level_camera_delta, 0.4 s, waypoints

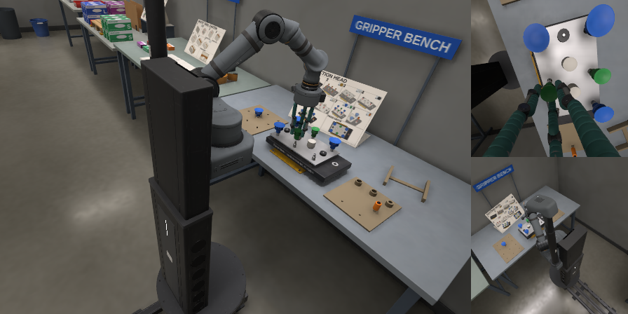R 320 598 1029, 0 100 1, 41 -1 91, 36. Base. Camera 748, 5 59 80, 100 -8 0

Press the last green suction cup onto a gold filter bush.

R501506500500500500494 B500500500
